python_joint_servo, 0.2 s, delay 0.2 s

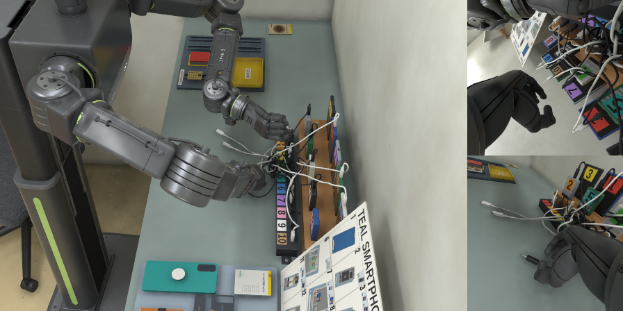R joints 86 27 -136 100 8 -5 107, 417 -14 21, -30 27 -91, 68 73 0, 7, tips 15 26 90, 15 54 91, 5 37 61, -8 34 55, -18 33 50. L joints 69 34 -108 119 -31 -67 20, 527 31 192, 96 23 -14, -23 97 0, 6, tips 14 -26 90, 15 -53 92, 5 -37 62, -9 -34 55, -18 -32 50. Torso joints 791. Base. Camera 492 -991 1109, -7 70 -71, 99 11 0
right.servo_j([1.504, 0.478, -2.366, 1.753, 0.140, -0.079, 1.863])
right.gripper.move(0.007)
right.move_thumb(0.015, 0.026, 0.090)
right.move_index(0.015, 0.054, 0.091)
right.move_middle(0.005, 0.037, 0.061)
right.move_ring(-0.008, 0.034, 0.055)
right.move_little(-0.018, 0.033, 0.050)
left.servo_j([1.212, 0.602, -1.893, 2.076, -0.535, -1.171, 0.349])
left.gripper.move(0.006)
left.move_thumb(0.014, -0.026, 0.090)
left.move_index(0.015, -0.053, 0.092)
left.move_middle(0.005, -0.037, 0.062)
left.move_ring(-0.009, -0.034, 0.055)
left.move_little(-0.018, -0.032, 0.050)
torso.move(0.791)
base.move(0.000, 0.000, 0.000)

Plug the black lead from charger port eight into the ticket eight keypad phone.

right.servo_j([1.415, 0.468, -2.327, 1.718, 0.116, -0.107, 1.837])
right.gripper.move(0.008)
right.move_thumb(0.015, 0.025, 0.090)
right.move_middle(0.005, 0.037, 0.062)
right.move_little(-0.017, 0.033, 0.050)
left.move_index(0.015, -0.053, 0.091)
left.move_little(-0.018, -0.033, 0.049)
